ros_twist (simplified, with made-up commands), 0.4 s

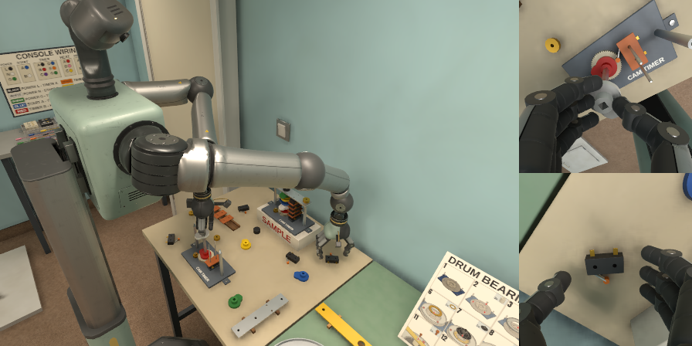R 634 -314 52, 0 0 -100, -71 70 0, 73, tips 0 -47 145, 23 45 146, 0 44 147, -23 45 146. L 275 -4 155, -3 6 -100, -63 -77 -3, 18, tips 0 16 144, 23 -12 146, 0 -19 147, -23 -13 146. Base. Camera -138 -809 939, 54 65 -53, 77 -64 0

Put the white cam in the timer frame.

right_twist: {linear: {x: 0.000, y: 0.000, z: 0.000}, angular: {x: 0.00, y: 0.00, z: 0.00}}
right_gripper: {position: 0.073}
right_thumb: {thumb_x: 0.000, thumb_y: 0.000, thumb_z: 0.000}
right_index: {index_x: 0.000, index_y: 0.000, index_z: 0.000}
right_middle: {middle_x: 0.000, middle_y: 0.000, middle_z: 0.000}
right_ring: {ring_x: 0.000, ring_y: 0.000, ring_z: 0.000}
left_twist: {linear: {x: 0.001, y: 0.000, z: -0.024}, angular: {x: 0.00, y: 0.00, z: 0.00}}
left_gripper: {position: 0.003}
left_thumb: {thumb_x: 0.000, thumb_y: 0.000, thumb_z: 0.000}
left_index: {index_x: 0.000, index_y: 0.000, index_z: 0.000}
left_middle: {middle_x: 0.000, middle_y: 0.000, middle_z: 0.000}
left_ring: {ring_x: 0.000, ring_y: 0.000, ring_z: 0.000}
cmd_vel: {linear: {x: 0.000, y: 0.000}, angular: {z: 0.000}}
